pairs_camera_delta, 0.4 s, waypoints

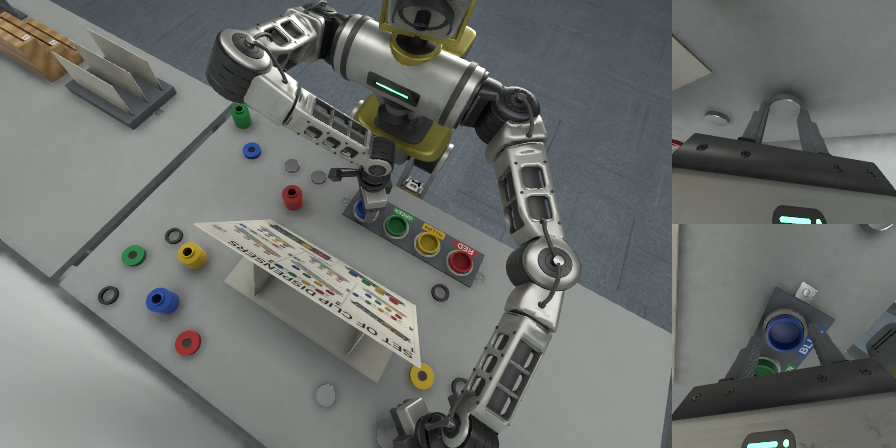R 78 -47 793, -3 41 91, -15 -91 40, 66. L 103 419 603, -44 51 74, 38 85 -37, 40. Base. Camera 744, 4 -41 -91

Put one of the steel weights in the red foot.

R: position x=-69 y=-11 z=-45 rotation rx=+1.9 ry=+6.7 rz=-6.9 | L: position x=+46 y=-48 z=+0 rotation rx=-0.3 ry=+5.9 rz=+13.4 grip=-10
